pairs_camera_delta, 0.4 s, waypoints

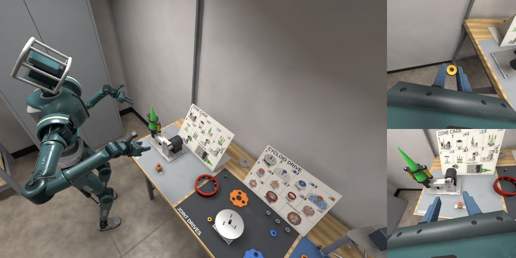R -269 92 1053, 42 -1 91, 83 40 -38, 53. L -507 -223 1580, 70 35 62, 29 66 -70, 23. Base. Camera 1088, 5 -74 -67

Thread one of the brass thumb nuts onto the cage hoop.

R: position x=+0 y=+2 z=+0 rotation rx=+0.1 ry=+0.0 rz=+0.0 | L: position x=+0 y=+0 z=-1 rotation rx=+0.1 ry=+0.0 rz=+0.0 grip=-10 | base forward=+2 left=-31 turn_left=+1.9
